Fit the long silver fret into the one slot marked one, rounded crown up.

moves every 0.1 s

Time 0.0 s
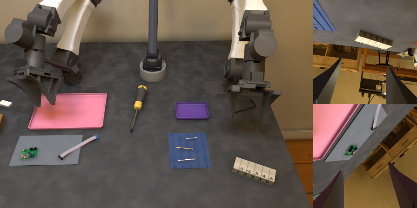C546 R416657400499557418582453467075 L566658386491567426599498487075

L500500500500500500487
L496501497501500502500
L489502493504500504500
L479503486507499507500
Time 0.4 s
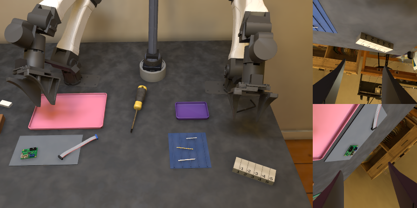C546 R416657400499557418582453467075 L564660385490570429599502487062

L466502478509499511500
L456505471511497512500
L449508469513496513500
L443510470514496512500
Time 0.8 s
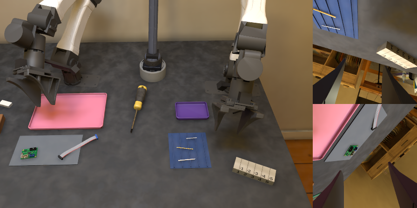C546 R416657400499557418582453467075 L548663376481578441598518493062

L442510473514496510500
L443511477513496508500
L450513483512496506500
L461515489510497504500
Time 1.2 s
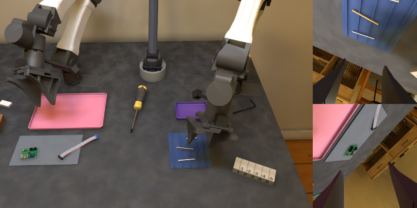C546 R416657400499557418582453467075 L528667369475584453596529501062

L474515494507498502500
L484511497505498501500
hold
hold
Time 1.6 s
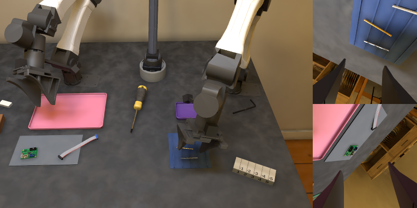C546 R416657400499557418582453467075 L524671368475587457595530505062

hold
L497502498499500497506
L497505498498499493500
L497510498497498489500
L498513499497497486500
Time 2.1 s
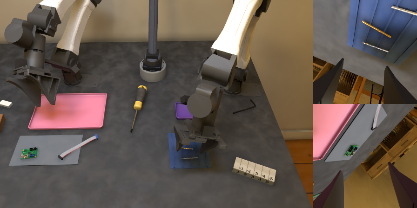C546 R416657400499557418582453467075 L523673368482588455597523505068

L499515499497497485500
L499516499497498485500
L499514499497498488500
L498510499498498491500
